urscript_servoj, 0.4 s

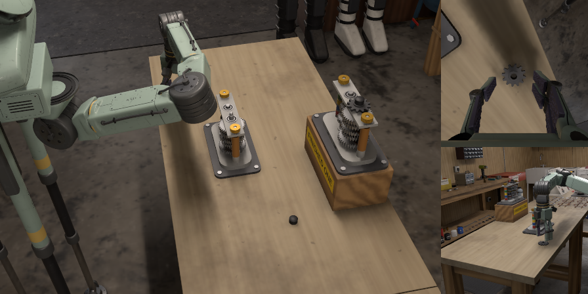R joints 25 105 -84 120 106 -88 37, 551 249 51, 0 0 -100, -86 52 0, 70. Torso joints 606. Base. Camera 459 -1108 1054, 11 73 -68, 98 -19 -4
servoj([0.4304, 1.8299, -1.4627, 2.0982, 1.8505, -1.5300, 0.6468])
rq_move(106)
set_torso([0.606])
set_base([0.000, 0.000, 0.0000])

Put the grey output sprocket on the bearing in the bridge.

servoj([0.4283, 1.8075, -1.4938, 2.1057, 1.8156, -1.5139, 0.6503])
